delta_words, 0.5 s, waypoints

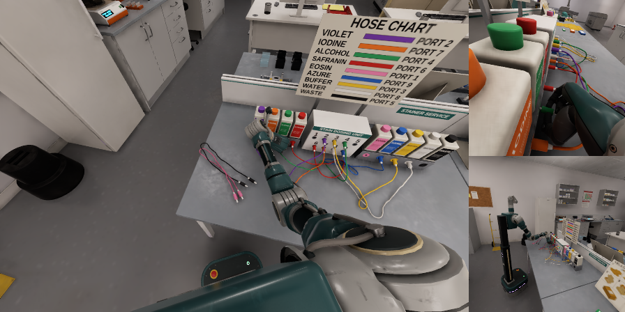R 225 666 522, 18 88 43, 92 0 -39, 0, tips 15 37 105, 18 58 108, 7 45 63, -10 43 56, -22 42 51. Base. Head -15 56. Camera 1515, 0 83 56, 100 0 0

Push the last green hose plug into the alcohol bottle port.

R right 6 up 4 away 10 tipaway 1 close 1t508525482i506475480m500500500r500500500l500500500 B500500500
